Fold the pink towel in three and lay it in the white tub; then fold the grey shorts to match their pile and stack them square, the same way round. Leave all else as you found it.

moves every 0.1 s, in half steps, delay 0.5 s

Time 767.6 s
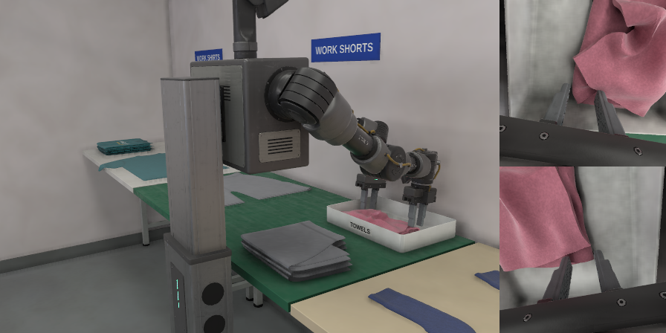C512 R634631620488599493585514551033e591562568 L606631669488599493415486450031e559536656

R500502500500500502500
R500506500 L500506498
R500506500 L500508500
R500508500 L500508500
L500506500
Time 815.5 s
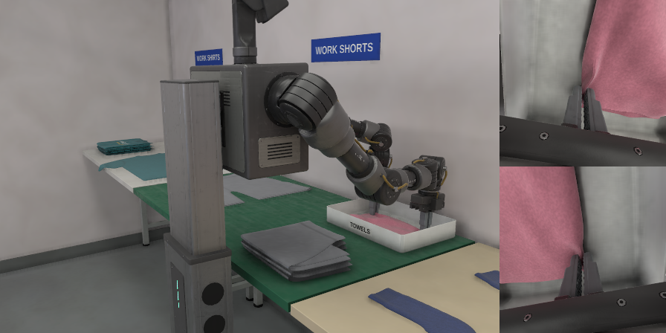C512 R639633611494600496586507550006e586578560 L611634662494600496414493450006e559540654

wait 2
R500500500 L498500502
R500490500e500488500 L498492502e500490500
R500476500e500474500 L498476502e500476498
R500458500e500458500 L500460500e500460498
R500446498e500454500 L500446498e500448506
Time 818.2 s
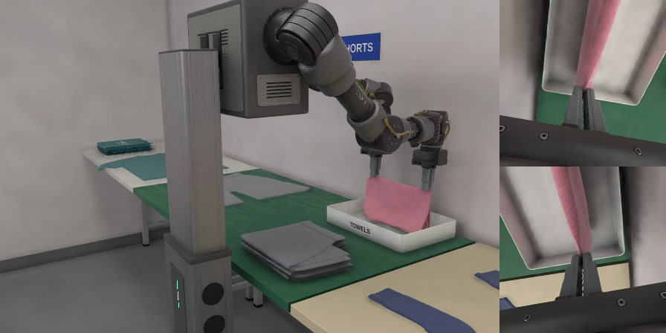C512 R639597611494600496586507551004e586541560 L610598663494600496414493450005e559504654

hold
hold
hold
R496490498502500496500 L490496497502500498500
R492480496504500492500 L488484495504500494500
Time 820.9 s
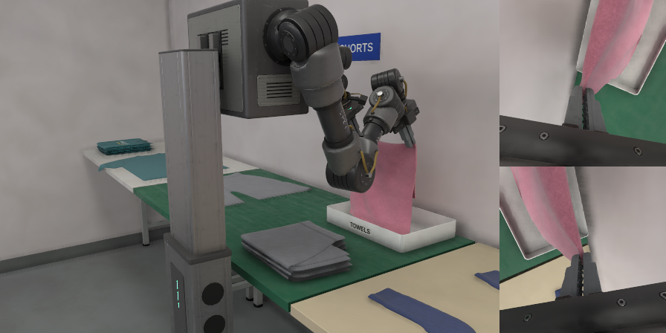C512 R620556600546584527573446543004e563565541 L590556651546585527427553457004e548462680

R490486495504500494500 L490486495
L496494500502500498500
hold
L500500502
hold
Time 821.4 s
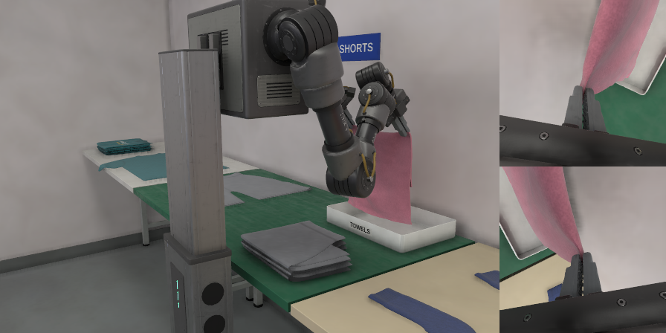C512 R615548597556576533565435539004e562566536 L585548647556576533435565461004e554448661

hold
hold
hold
hold
hold
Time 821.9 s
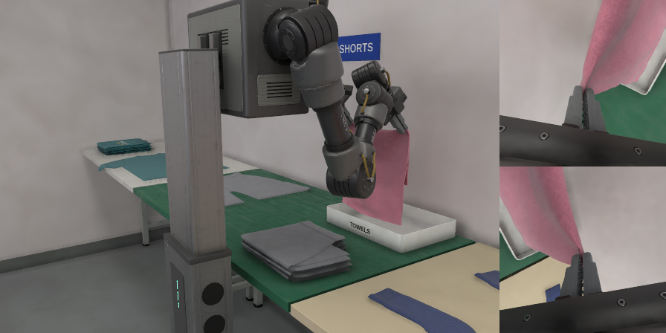C512 R614547597558574534564433538004e562566536 L584546647557575534436567462004e554447659

hold
hold
hold
hold
hold
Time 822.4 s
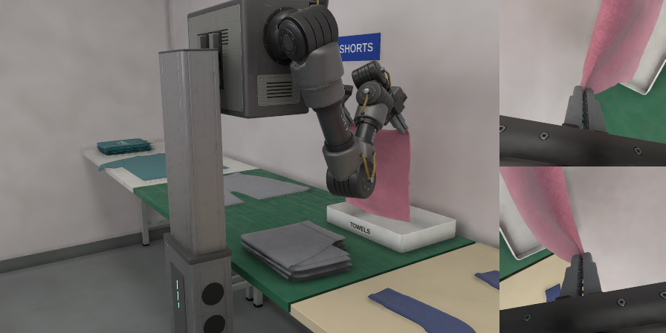C512 R614546596558574534564433538004e562566536 L584546647557575534436567462004e554447659

hold
hold
hold
hold
hold
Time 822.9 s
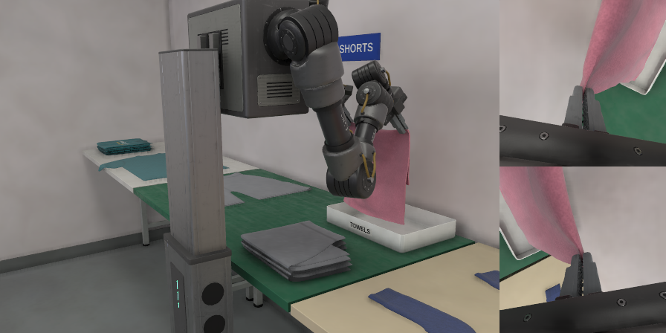C512 R614546596558574534564433538004e562566536 L584546647557575534436567462004e554447659

hold
hold
hold
hold
hold
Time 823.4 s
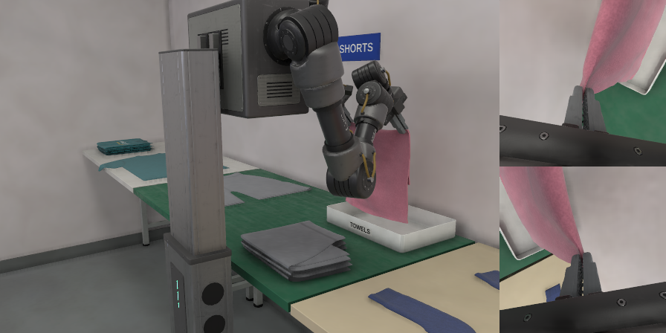C512 R614546596558574534564433538004e562566536 L584546647557575534436567462004e554447659

hold
hold
hold
hold
hold
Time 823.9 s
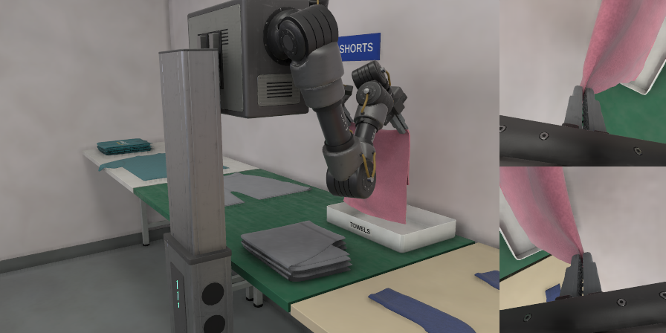C512 R614546596558574534564433538004e562566536 L584546647557575534436567462004e554447659

hold
hold
hold
hold
hold
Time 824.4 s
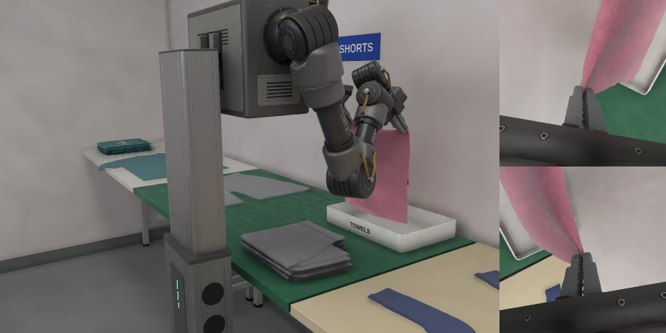C512 R614546596558574534564433538004e562566536 L584546647557575534436567462004e554447659

hold
hold
hold
hold
hold
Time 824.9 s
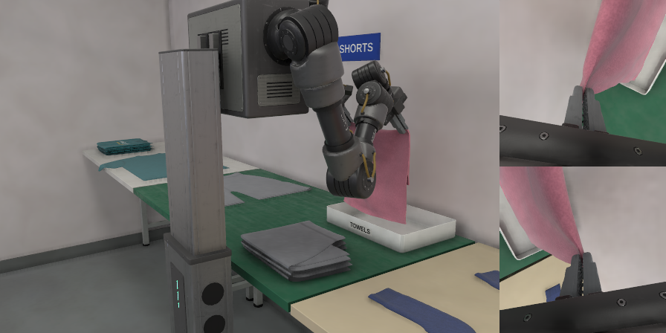C512 R614546596558574534564433538004e562566536 L584546647557575534436567462004e554447659

hold
R496502496 L496504498e505500486
R492506494 L492510496e507498474
R488508491 L490512491e512498467
R488508491 L489514489e512500467
R488510491500500502500 L488514491e514504471
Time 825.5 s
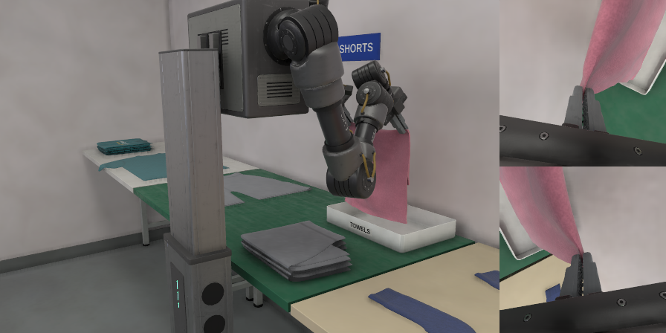C512 R614546596558574534564433538004e562566536 L584546647557575534436567462004e554447659

R486512493 L488518493e513512477
R486512495 L488518495e513514483
R488514493 L488520493500500502500e511518485
R488514493498498500500 L490518493e511518485
R490514493 L490520493e511520487
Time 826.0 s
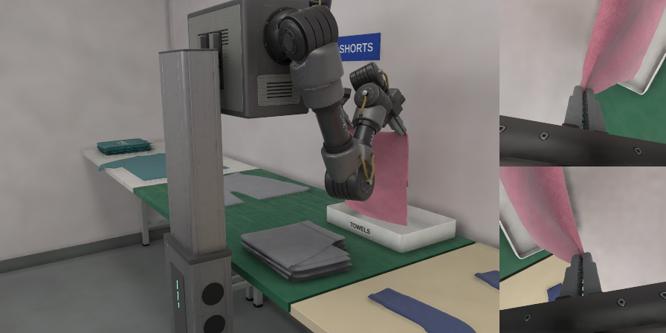C512 R612548595557575534564433538004e561568534 L582549645557575534436567462004e556447653

R490514493500500502500 L490520495e511520489
R490516493500500502500 L492522496498500500500e509520490
R490516495500500502500 L494520498
R492518496498500502500 L494522498500500502500
R496518498 L496522498500500502500
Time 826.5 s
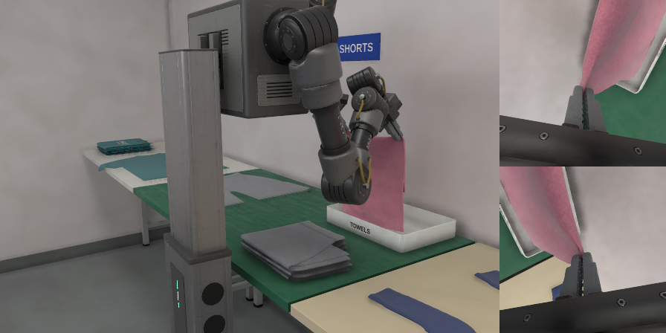C512 R609552593557575534564434539004e558569531 L579554644556575534435566462004e559451649

R502518500498500502500 L502522500498500504500
R508520504498500504500 L510520505498500504500e494520544
R516520509 L515518511498500504500e489522557
R519520513498500504500 L519518515498500504500
R521518513498500504500 L521520515
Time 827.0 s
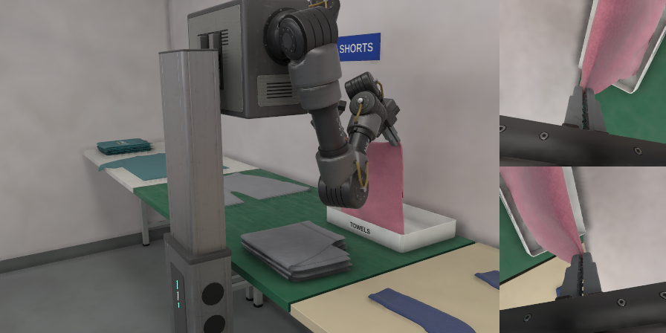C512 R607555592555576533566436539004e556570528 L578559643556576533435565461004e561455648

R523518513 L523520513498500502500
R525518513498500502500 L525520513498500502500
R527522516498500502500 L527520514498500504500e481528555
R525526517498500504500 L527524516496500504500e477538563
R527530518498500506500 L525528517496500504500e474552565
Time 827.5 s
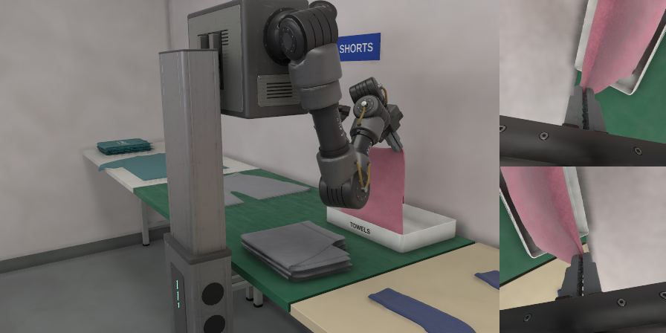C512 R610560594553579531568438540004e557570527 L581564645553578532432562460004e559460657

R527530518498500506500 L525530519496502504500e479548553
R529530518498500506500 L527532518498502506500e479548545
R529530516498500504500 L529532516498500506500e478546541
R529534516498500504500e518492507 L529534516496500504500
R529534518498500504500e520494507 L529534518496500504500
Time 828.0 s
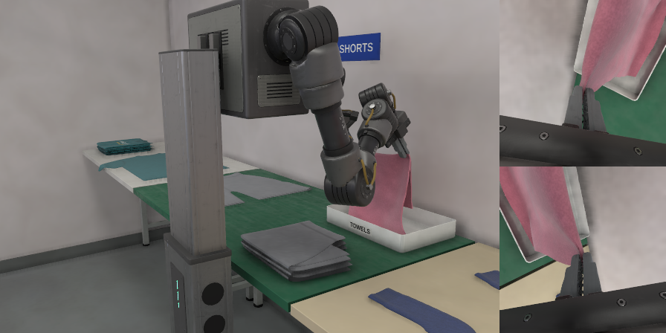C512 R617567598550581530570442541004e560569529 L588570649550581530431559458004e554469671

R527536518498500506500e517500513 L527536518
R529532518496500504500 L527532518498500504500
R529534516498500504500 L525534515496500506500
R529534514498500504500 L527534514
R525532515498498506500 L525532513498500504500
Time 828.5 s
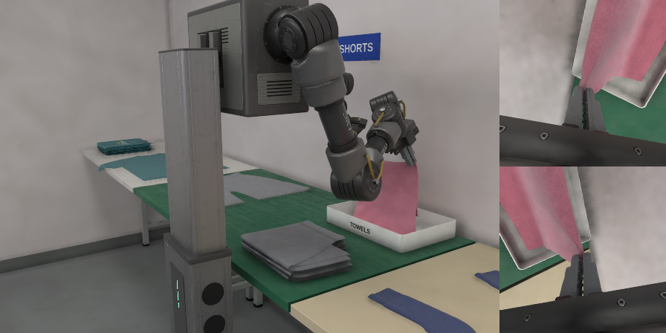C512 R624575602547584528572445542004e565567530 L595578653547584528428555457004e550480680

R523530515 L523530513498500504500
R521528515498500504500 L523526513498500504500e496526504
R523526513498500504500 L521526513496500504500e490536507
R521526513498500506500 L519526513498500504500
R519524513498500504500 L517526513498500504500
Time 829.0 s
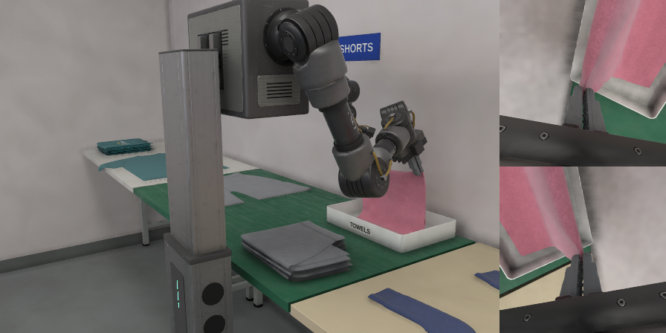C512 R631583606544586526574449544004e570565532 L602587657544586526426551456004e549486681

R517522511498500504500 L517522511498500504500
R518520509498500504500 L518520509498500504500
R516518509498500504500 L516518509498500504500
R514518509498500504500 L516518509498500504500
R514518507 L514518509498500504500
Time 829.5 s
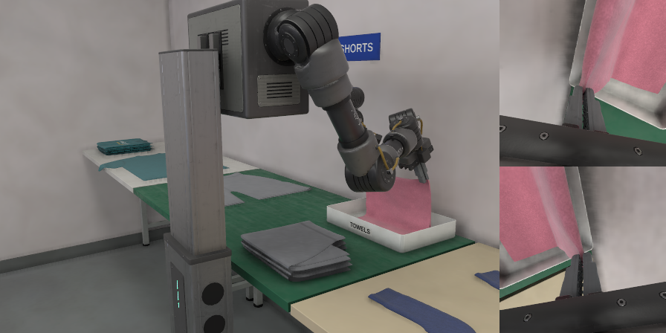C512 R636589609541588524576453545004e574562534 L606592660541588525425548455004e547492682

R514514509498500504500 L512516507498500504500
R512514507 L510514507
R510512507 L510512505498500502500
R506508502 L506508504
hold
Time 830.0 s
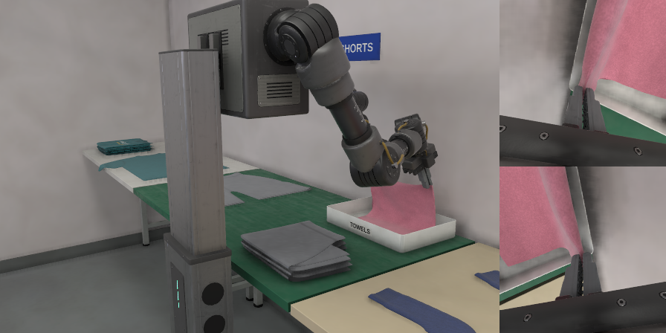C512 R641595612538590523577456546004e578559537 L611598663538590523423545454004e548496679

R498500498500500502500
hold
hold
R500500500
R502496502 L502496502
